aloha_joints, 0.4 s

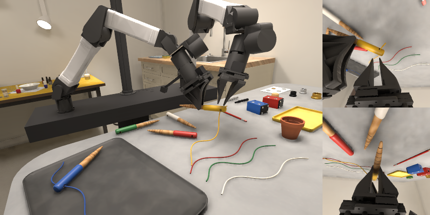R joints 56 44 70 32 102 24, 388 147 81, 48 33 -81, -48 87 7, 15. L joints 10 36 73 63 67 -26, 468 178 113, 7 -41 -91, 63 73 -27, 16. Camera 899 -231 312, -86 38 -34, 43 90 -6
[0.178, 0.621, 1.268, 1.097, 1.174, -0.459, 0.22, 0.970, 0.765, 1.223, 0.562, 1.784, 0.425, 0.20]

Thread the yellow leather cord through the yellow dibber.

[0.103, 0.617, 1.274, 1.193, 1.047, -0.750, 0.35, 0.970, 0.765, 1.223, 0.562, 1.784, 0.425, 0.13]
